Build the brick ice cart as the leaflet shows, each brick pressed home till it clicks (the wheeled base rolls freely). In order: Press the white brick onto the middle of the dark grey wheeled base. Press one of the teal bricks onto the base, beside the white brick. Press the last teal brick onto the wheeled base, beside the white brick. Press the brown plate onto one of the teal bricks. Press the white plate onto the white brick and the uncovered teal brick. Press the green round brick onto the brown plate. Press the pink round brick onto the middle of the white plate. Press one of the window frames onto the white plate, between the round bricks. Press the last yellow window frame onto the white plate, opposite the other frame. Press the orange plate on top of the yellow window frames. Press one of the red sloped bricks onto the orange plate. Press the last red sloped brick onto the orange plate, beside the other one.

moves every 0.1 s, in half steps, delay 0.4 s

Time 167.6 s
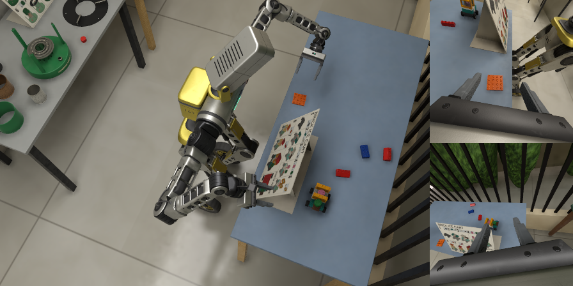C565 R535855359582557496494500400050e441876353 L593945536468560426408500540084e549877590

L500540494
L500530500
L500516500
hold
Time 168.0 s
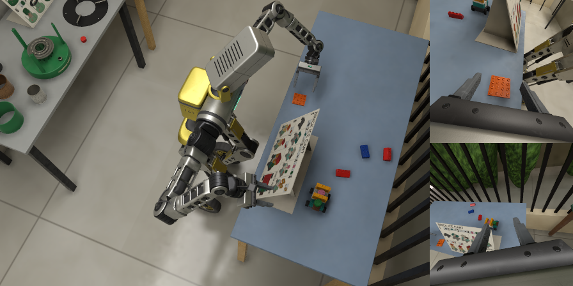C565 R535855359582557496494500400050e441876353 L592960530476558422404500529084e553881587

hold
hold
L494510492
L490520484500498500500
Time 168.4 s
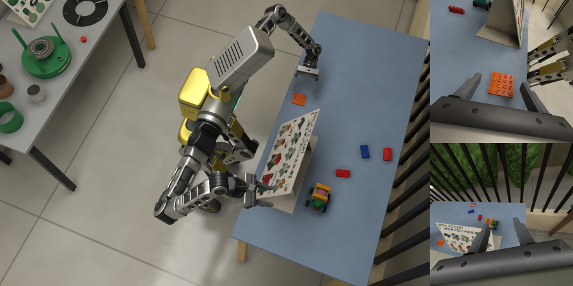C565 R535855359582557496495500400050e441876353 L592964530477557421404500528084e555882586

L487528481
L488528484
L489526486
L494520492
L497516497
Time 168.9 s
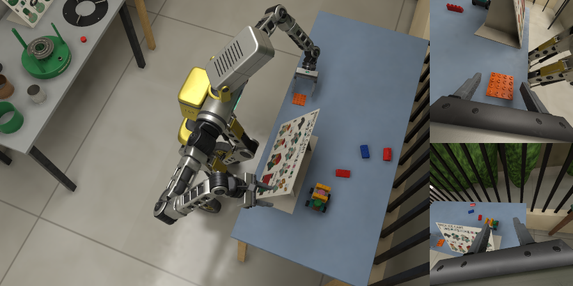C565 R535855359582557496494500400050e441876353 L591967527478557421404500528084e556884586

L500512500
L500508500
L500502500499500502500
L500500500
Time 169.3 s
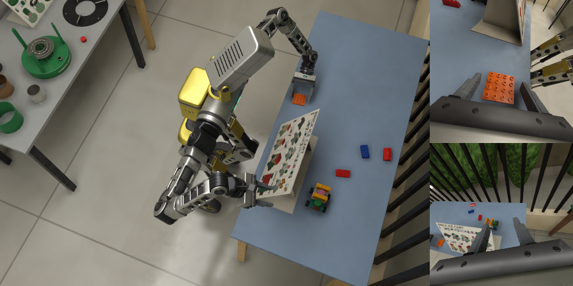C565 R535855359582557496494500400050e441876353 L589971525478557421404500528084e557885584

hold
L500500500500500500460
L500500500500500500460
L500500500500500500460
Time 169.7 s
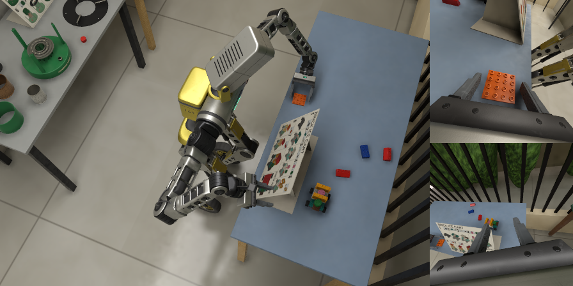C565 R535855359582557496494500400050e441876353 L589973525477557421404500528084e558886584

L500500500500500500460
L500496500500500500490
L500482500500500500490
L501462502500498500490
L501444504500496500500
